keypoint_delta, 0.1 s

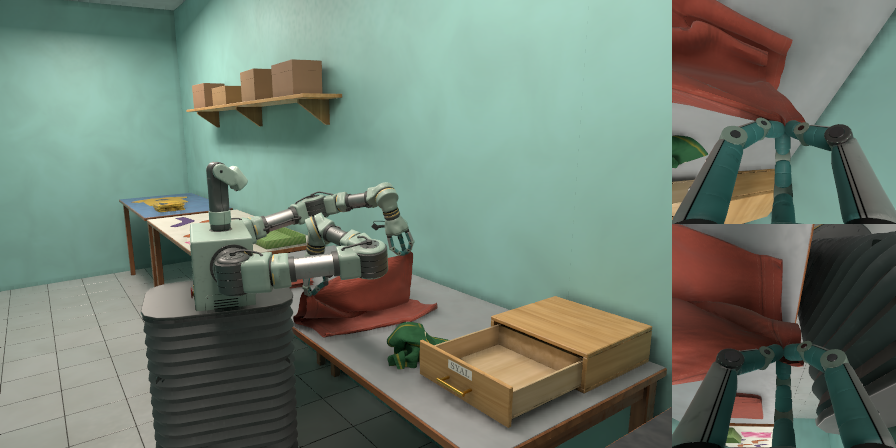R -99 547 1584, -15 97 20, -98 -12 -13, 2, tips 0 -10 143, 8 4 143, -8 4 143. L 245 475 1803, 32 93 17, 4 -19 98, 0, tips 0 10 143, 7 -4 142, -4 -4 141. Base. Camera 691, 0 20 98, 100 3 0

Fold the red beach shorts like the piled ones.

R498500508526504501475497495t500524483i470483472m531483471 L498501509501496524499505472t500476484i472517474m526516476 B500502502
